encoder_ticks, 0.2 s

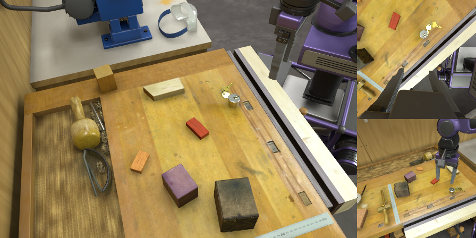R joints -70 22 15 83 -7 75 90, 104 507 211, 1 -1 -100, -8 -100 0, 56. Torso joints 91. Camera 44 1041 649, 33 -54 -78, -88 -47 -5
1254,2304,2220,2995,1973,2905,3075,56,91

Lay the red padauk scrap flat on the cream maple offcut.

1266,2366,2198,2966,1962,2868,3094,56,91
